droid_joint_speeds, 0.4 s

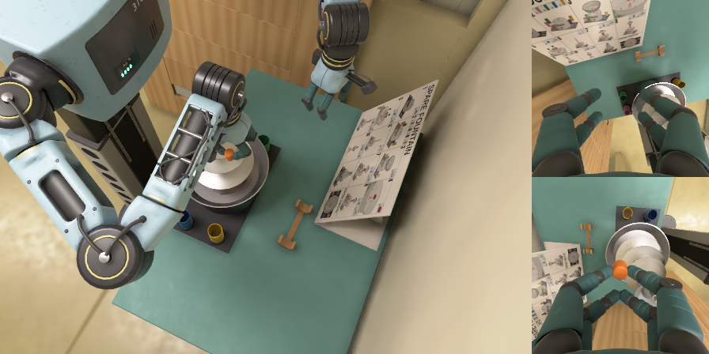R joints 74 32 -72 125 83 -101 -94, 342 -47 382, 1 7 -100, -100 -8 -1, 14, tips 19 -16 131, 19 15 131, -19 5 128, -19 -7 128. L joints 107 36 -105 98 -77 83 -46, 483 130 401, 1 0 -100, -26 -97 0, 50, tips 19 33 131, 19 -33 131, -19 -34 131, -19 33 131. Torso joints 859. Base. Camera 570 -400 1143, -16 38 -91, 91 42 1

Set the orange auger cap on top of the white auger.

[0.38, -0.45, -0.23, 0.05, 0.25, 0.18, 0.30, 1.00, 0.000, 0.000, 0.000, 0.000, 0.000, 0.000, 0.000, 0.000, 0.000, 0.000, 0.000, 0.000, 0.00, 0.00, 0.00, 0.00, 0.00, 0.00, 0.00, 0.55, 0.000, 0.000, 0.000, 0.000, 0.000, 0.000, 0.000, 0.000, 0.000, 0.000, 0.000, 0.000, 0.000, 0.000, 0.000, 0.000]
